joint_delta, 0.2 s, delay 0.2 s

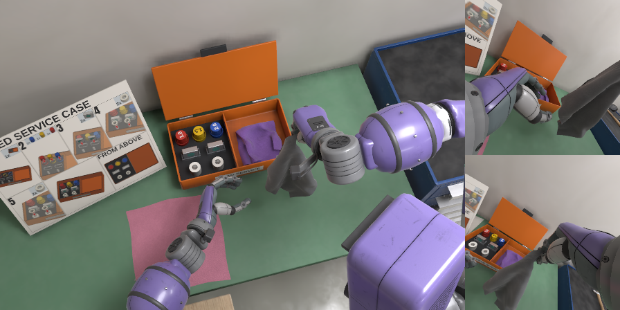R joints 137 30 -94 120 70 -93 97, 463 -38 350, 20 -3 -98, 97 -13 20, 0, tips 14 42 126, 25 50 126, 7 52 126, -10 43 56. L joints 71 71 -80 118 28 -1 115, 457 105 158, 4 -93 -37, -100 -4 0, 40, tips 15 -19 124, 21 -75 125, 4 -74 125, -12 -75 121. Torso joints 493. Base. Camera 69 255 1300, 39 -13 -91, -38 -93 -3

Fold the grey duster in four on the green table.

Rt503521492i496491496m499492496r500500500 L500500500500500500500499t500500500i500500500m500500500 B500500500
